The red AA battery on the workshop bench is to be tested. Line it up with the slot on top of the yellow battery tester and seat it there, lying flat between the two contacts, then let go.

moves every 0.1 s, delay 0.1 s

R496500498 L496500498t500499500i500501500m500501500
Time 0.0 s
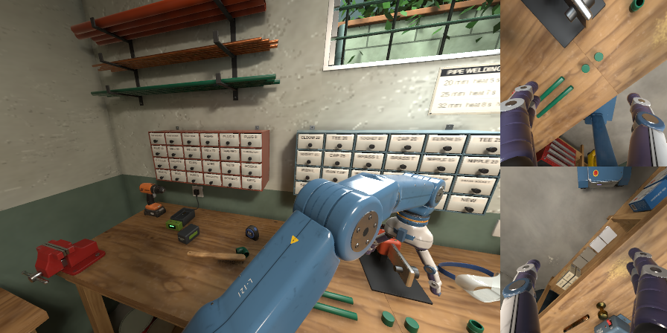C515 R654601244500600501454500589126t500425646i512574647m488574647e578534204 L602601344501600500546500411126t500575645i512426647m488426647e526534304

L494500501500501500500t500488500i500512500m500512500
R496501498 L488504506500503500500
L478508515500507500500t500489500i500511500m500511500
L467511526500511500500t500493499i500511499m500511499
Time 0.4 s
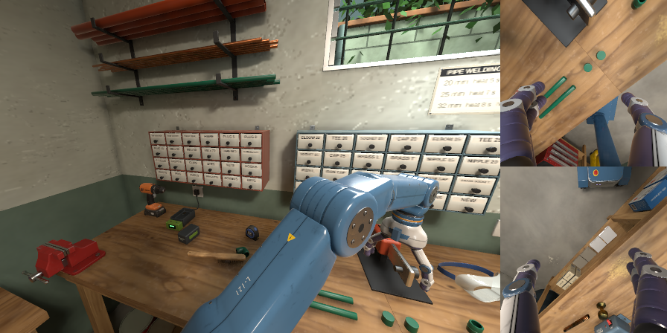C515 R655601244500600501454499589126t500425646i512574647m488574647e578534204 L598603347500600500541500409108t500563646i512438647m488438647e523533306

L459514533500514500500t500494500i500511500m500511500
L456516536501515500500t500494500i500511500m500511500
L454518538501516500500t500494500i500512500m500512500
L454518538501516500500t500493500i500512500m500512500
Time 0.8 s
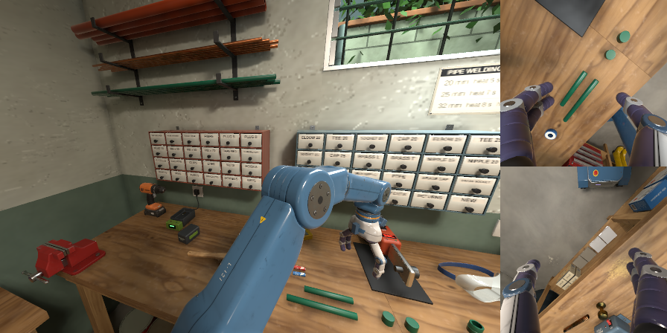C515 R655601244500600501454499589126t500425646i512574647m488574647e578535204 L581610363501600500519499402088t500556646i512451647m488451647e511530318

L455518538501516500500t500492500i500512500m500512500
L455520537501515501500t500491500i500512500m500512500
L457522535501515501500t500491500i500512500m500512500
L459525532501515501500t500491500i500512500m500512500
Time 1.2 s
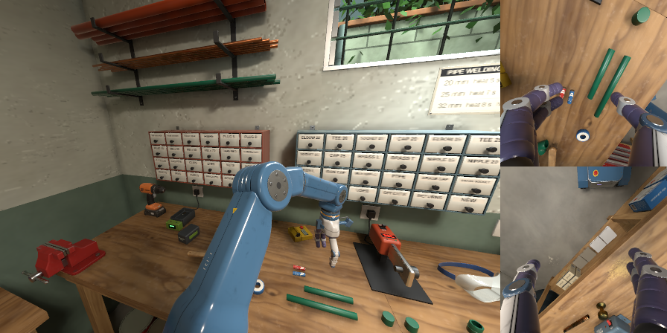C515 R655601244500600501454499589126t500425646i512574647m488574647e578535204 L564620379502600499495499400065t500546646i512465647m488465647e497534331

L461529530501514502500t500491500i500512500m500512500
L465532526501513501500t500489500i500511500m500511500
L472530520501510501500t500488500i500505500m500505500
L480526513501507501500t500488500i500504500m500504500
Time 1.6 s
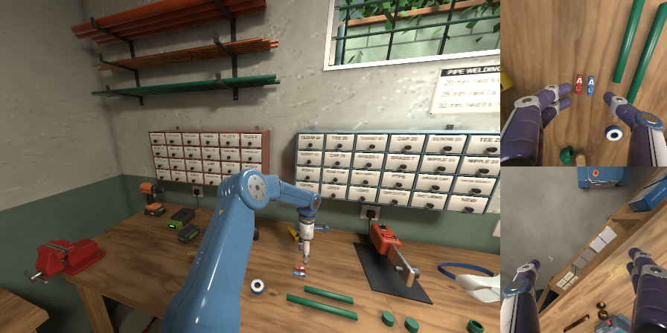C515 R655601244500600501454500589126t500425646i512574647m488574647e578534204 L550635391501600499474499404038t500533646i512477647m488477647e489542340

L487517506501504501500t500488500
L492510502501502501500t500496499i500505499m500505499
L494504500t500486495i500513496m500513496
L495501499500500500500t500494498i500504499m500504499
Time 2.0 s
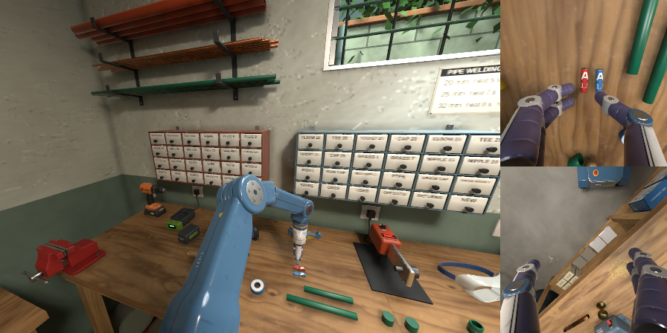C515 R655601244500600501454499589126t500425646i512574647m488574647e578534204 L548640393500600500470500405018t500520644i512485645m488485645e488545343

Lt500486496i500508497m500508497
Lt500503502i500493502m500493502
Lt500505503
Lt500507503
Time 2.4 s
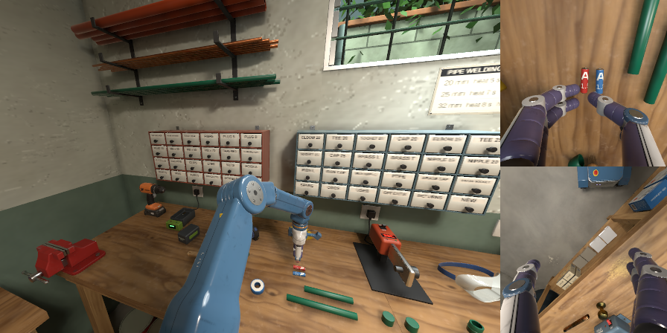C515 R655601244500600501454500589126t500425646i512574647m488574647e578534204 L548640393501600499470499405019t500518644i512483646m488483646e488545343

Li500497501m500497501
hold
hold
L494498498
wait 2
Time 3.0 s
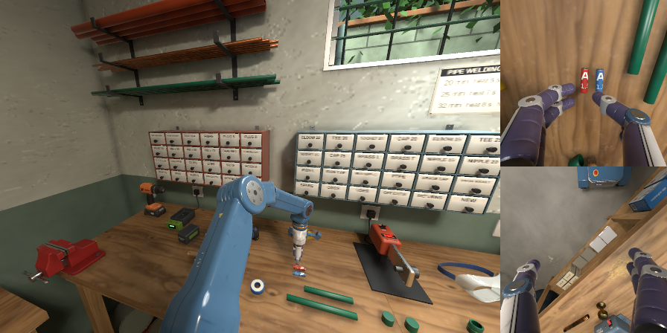C515 R655601244500600501454500589126t500425646i512574647m488574647e578534204 L548640393501600499470500405025t500521645i512480647m488480647e488545343

L495498499500501501500
L495498499500509501500
L496499498500519500500
L497499498500533500500
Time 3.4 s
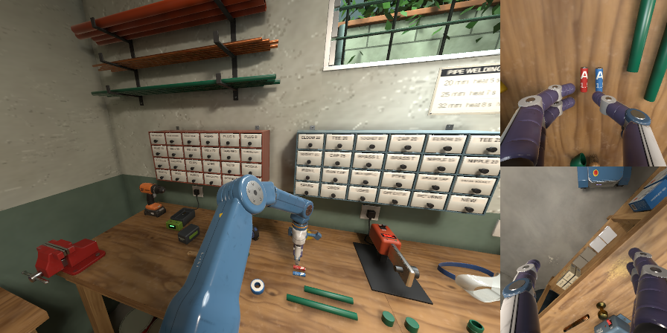C515 R655601244500600501454500589126t500425646i512574647m488574647e578534204 L548639393500600499460499408025t500521645i512480647m488480647e488545343

L497499499501544500500
L497500499501550500500
L497500499500551500500
L498499499500553500500
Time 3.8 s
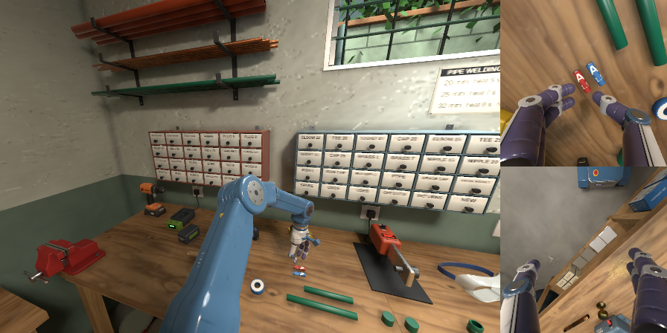C515 R655601244500600501454499589126t500425646i512574647m488574647e578534204 L549640393500600499407500463025t500521645i512480647m488480647e489545343

L498499499500551500500
L497500498500551500500
L497500498500551500500
L497499499500551500500
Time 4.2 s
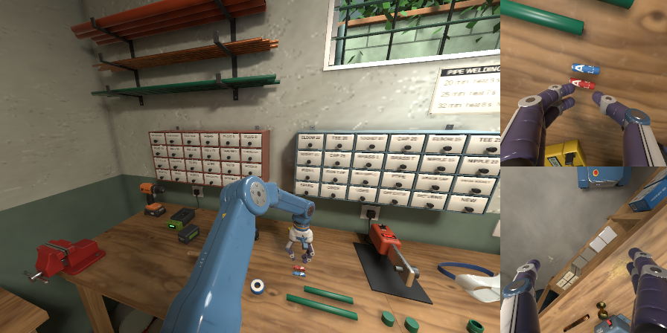C515 R655601244500600501454499589126t500425646i512574647m488574647e578534204 L550640393500600499405501532025t500521645i512480647m488480647e491546342

L497499499500551500500
L498500499500552500500
L498500499500551500500
L498499498501551500500
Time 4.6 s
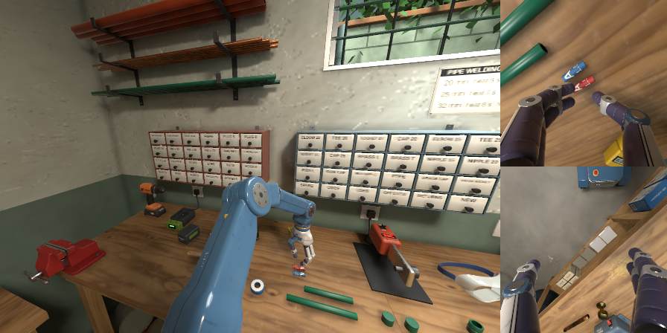C515 R655601244500600501454500589126t500425646i512574647m488574647e578534204 L551641393500600499456501590025t500521645i512480647m488480647e492546342

L497499498501549500500
L497499499500538500500
L496499499500525500500
L496499499500515500500
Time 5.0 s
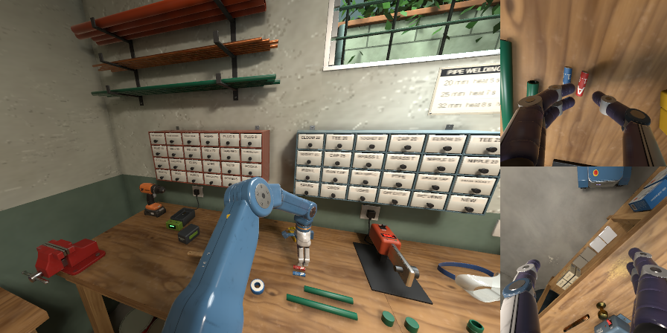C515 R655601244500600501454499589126t500425646i512574647m488574647e578534204 L552641393500600499519501598025t500521645i512480647m488480647e493546342

L496499499500507500500
L495498499500503501500
hold
L495499498501500500500
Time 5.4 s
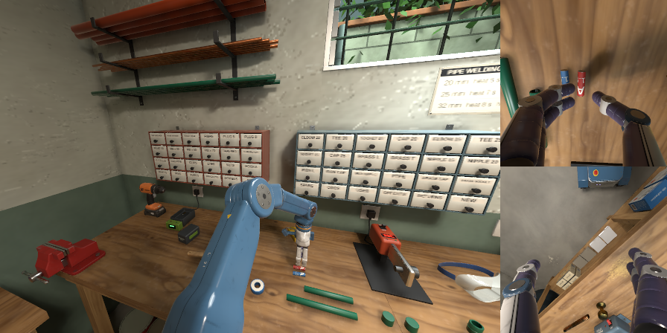C515 R655601244500600501454500589126t500425646i512574647m488574647e578534204 L551641393499600499530501595025t500521645i512480647m488480647e494546342

hold
L495498499
hold
L496499499
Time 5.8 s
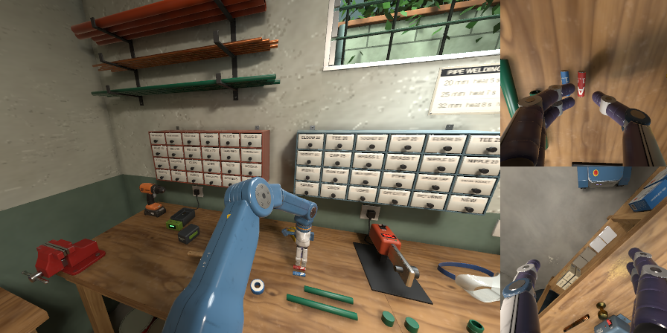C515 R655601244500600501454500589126t500425646i512574647m488574647e578534204 L551641393500600500531500595025t500521645i512480647m488480647e493546342

L496503499
L496508499
L496512499
L496514499
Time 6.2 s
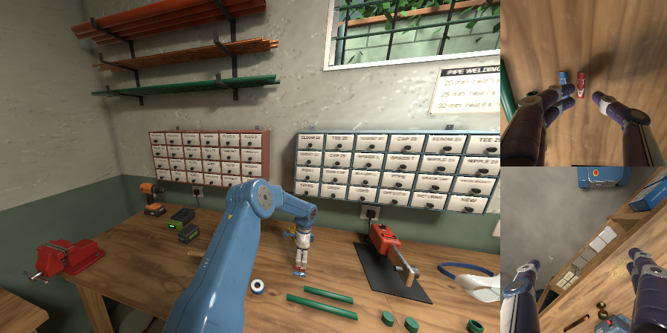C515 R655601244500600501454499589126t500425646i512574647m488574647e578534204 L552645393500600499531501595025t500521645i512480647m488480647e495548342

L496512500
L496509501
L497505501
L497502502
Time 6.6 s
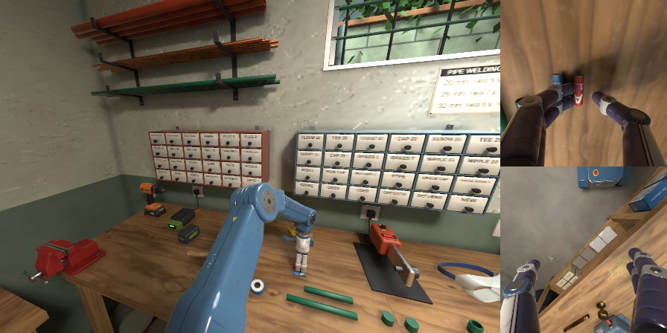C515 R655601244500600501454499589126t500425646i512574647m488574647e578534204 L552650394500600499531501595025t500521645i512480647m488480647e497550343

L496500501
L496501500
hold
hold
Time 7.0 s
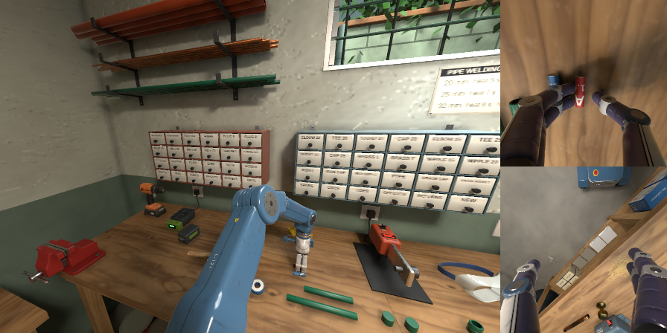C515 R655601244500600501454499589126t500425646i512574647m488574647e578534204 L553651395500600500531501595025t500521645i512480647m488480647e498551343

hold
Lt500495500i500505500m500505500
hold
Li500505500m500505500
Lt500495500i500505500m500505500
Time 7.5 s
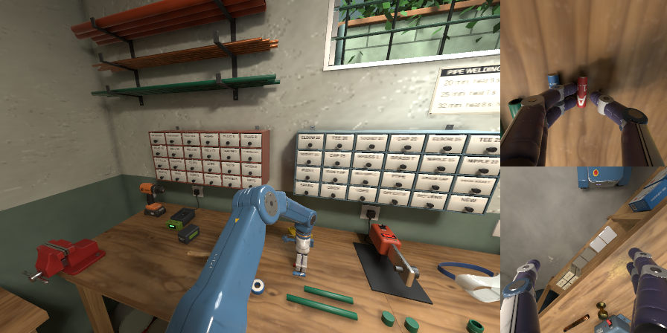C515 R655601244500600501454499589126t500425646i512574647m488574647e578534204 L553651395500600500531500595016t500517645i512484647m488484647e498551343

Lt500495500i500505500m500505500
Li500505500m500505500
Lt500499500i500501500m500501500
Lt500496498i500503498m500503498
L495499499t500493496i500505497m500505497
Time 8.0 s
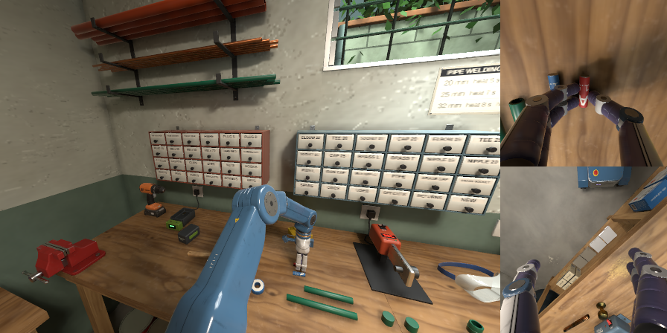C515 R655601244500600501454499589126t500425646i512574647m488574647e578534204 L553651395500600500531500595011t500515646i512486647m488486647e498551343

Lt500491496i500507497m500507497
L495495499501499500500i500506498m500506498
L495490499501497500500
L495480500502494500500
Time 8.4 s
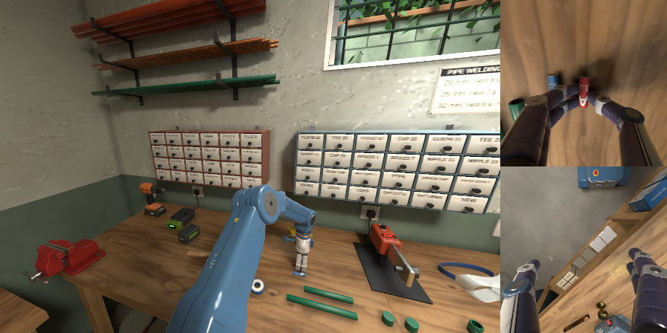C515 R655601244500600501454500589126t500425646i512574647m488574647e578534204 L552649395500600500529500596010t500514645i512487646m488487646e497550343

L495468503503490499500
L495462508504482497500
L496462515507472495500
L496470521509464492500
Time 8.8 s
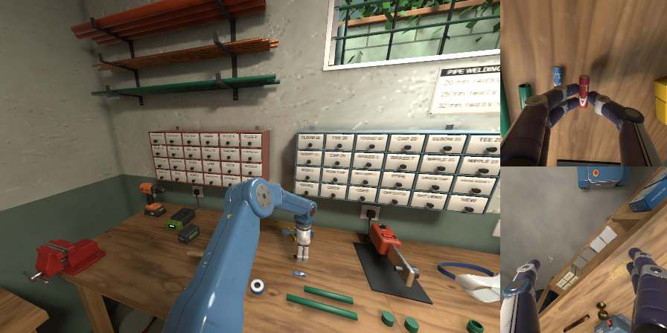C515 R655601244500600501454499589126t500425646i512574647m488574647e578535204 L553637398503600506509494599010t500514645i512487646m488487646e491544341

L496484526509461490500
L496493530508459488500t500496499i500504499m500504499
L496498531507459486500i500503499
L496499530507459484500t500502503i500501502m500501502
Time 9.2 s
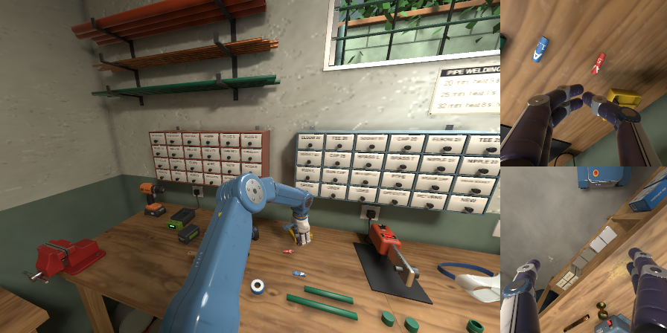C515 R655601244500600501454499589126t500425646i512574647m488574647e578535204 L553630411511597522451486586000t500506642i512493644m488493644e488545343

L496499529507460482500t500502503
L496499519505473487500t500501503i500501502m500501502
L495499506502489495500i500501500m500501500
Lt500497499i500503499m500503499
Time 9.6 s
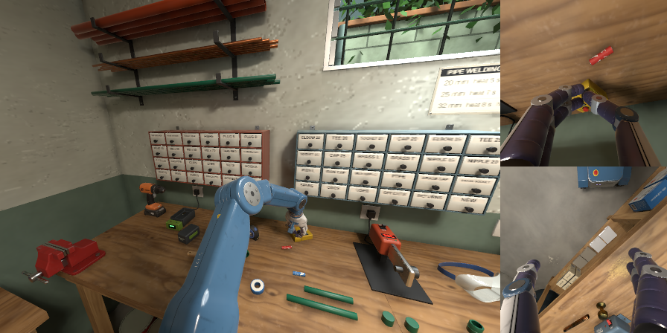C515 R655601244500600501454500589126t500425646i512574647m488574647e578534204 L554631422518592536415495553000t500507646i512494647m488494647e487547344

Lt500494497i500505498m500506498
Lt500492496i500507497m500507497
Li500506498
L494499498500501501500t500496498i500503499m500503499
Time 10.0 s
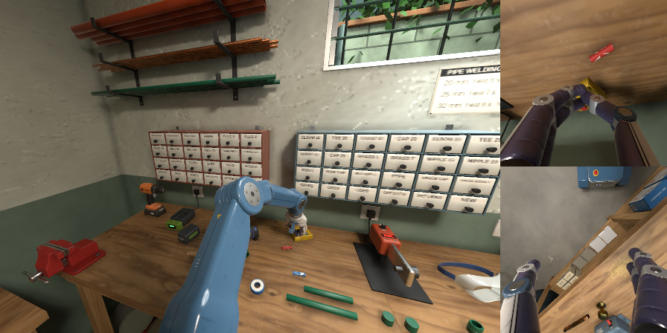C515 R655601244500600501454499589126t500425646i512574647m488574647e578534204 L554631422518592536415495553000t500505644i512497645m488497645e487547344

L493501498499503503500t500505500i500495500m500495500
L491503497498508506500t500514501i500486501m500486501
L489505497497515509500t500516501i500484501m500483501
L487508497496520511500i500487501
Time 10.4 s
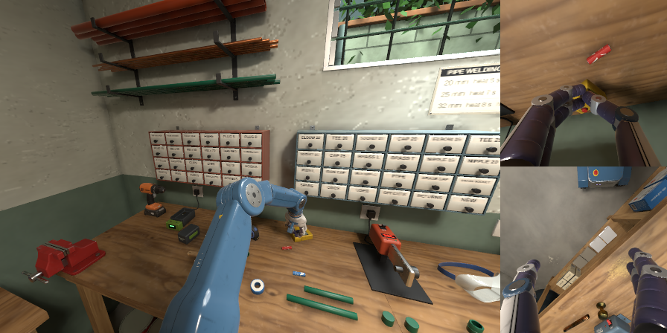C515 R655601244500600501454499589126t500425646i512574647m488574647e578534204 L552632422515594531424490564011t500515645i512487646m488487646e489549345

L485510497495524512500
L485511496494526513500
L485511496493527512500m500499500
L485510496493527511500
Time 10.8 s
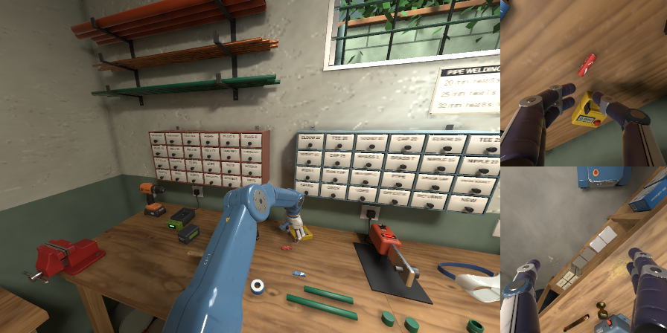C515 R655600244501600501454499589126t500425646i512574647m488574647e578534204 L548638421507598518457487589025t500521645i512480647m488479647e494555346

L485509495493524509500
L487508495494519507500
L489505495496513505500
L491502495498508503500
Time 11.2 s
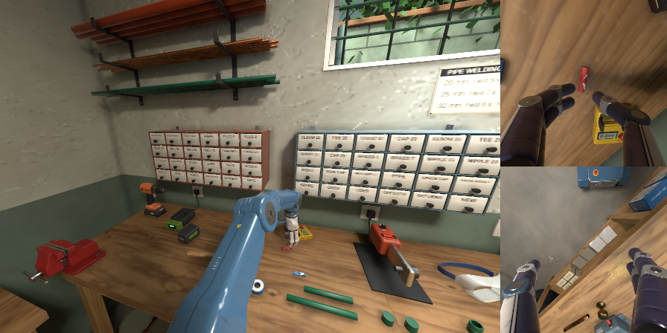C515 R655600244501600501454500589126t500425646i512574647m488574647e578534204 L545642421500600508487492599025t500521645i512480647m488479647e499562347

L492500494499504501500
L492499494499502501500
hold
L493498495
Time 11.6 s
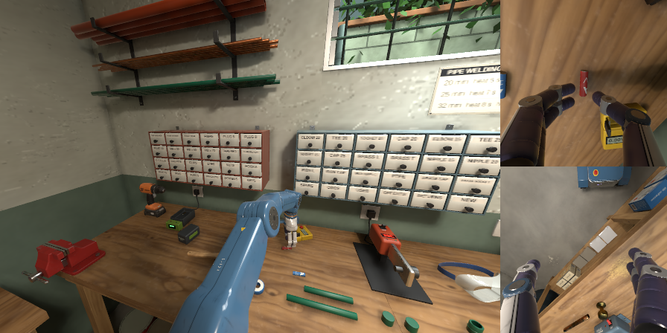C515 R655601244500600501454499589126t500425646i512574647m488574647e578534204 L545642421499600506493494600025t500521645i512480647m488479647e500564348

hold
hold
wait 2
L493503495
L493509495501499500500
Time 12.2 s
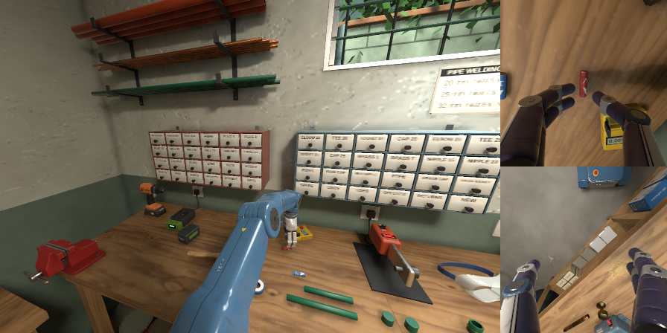C515 R655601244500600501454499589126t500425646i512574647m488574647e578534204 L545642421500600506493494600025t500521645i512480647m488479647e500565348

L493514495
L493516496
L494512496501500500500
L494507495
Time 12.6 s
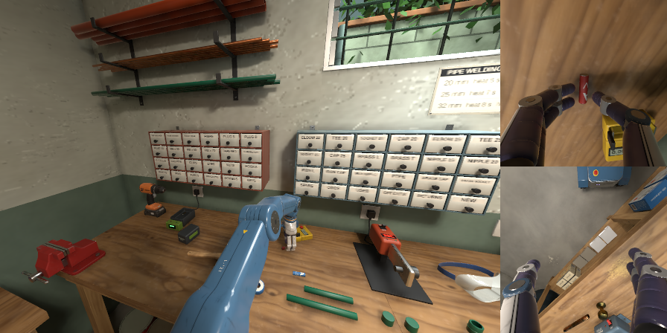C515 R655601244500600501454500589126t500425646i512574647m488574647e578534204 L544650421500600507493493600025t500521645i512480647m488479647e501568348

L493502494
hold
L493500495501499501500
Li500499501
